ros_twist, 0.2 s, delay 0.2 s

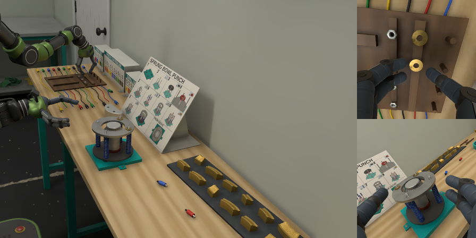R 343 -223 187, 85 -53 -7, -52 -79 -32, 86, tips 0 -52 146, 12 51 146, -12 51 147. L 627 556 47, -1 0 -100, 100 5 -1, 28, tips 0 23 145, 12 -22 146, -12 -21 146. Base. Camera 64 -1441 783, 46 77 -44, 87 -48 9

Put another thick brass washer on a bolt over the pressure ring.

right_twist: {linear: {x: 0.000, y: 0.000, z: 0.000}, angular: {x: 0.00, y: 0.00, z: 0.00}}
right_gripper: {position: 0.086}
right_thumb: {thumb_x: 0.000, thumb_y: 0.000, thumb_z: 0.000}
right_index: {index_x: 0.000, index_y: 0.000, index_z: 0.000}
right_middle: {middle_x: 0.000, middle_y: 0.000, middle_z: 0.000}
left_twist: {linear: {x: -0.002, y: 0.003, z: -0.036}, angular: {x: 0.00, y: 0.00, z: 0.00}}
left_gripper: {position: 0.028}
left_thumb: {thumb_x: 0.000, thumb_y: 0.000, thumb_z: 0.000}
left_index: {index_x: 0.000, index_y: 0.000, index_z: 0.000}
left_middle: {middle_x: 0.000, middle_y: 0.000, middle_z: 0.000}
cmd_vel: {linear: {x: 0.000, y: 0.000}, angular: {z: 0.00}}
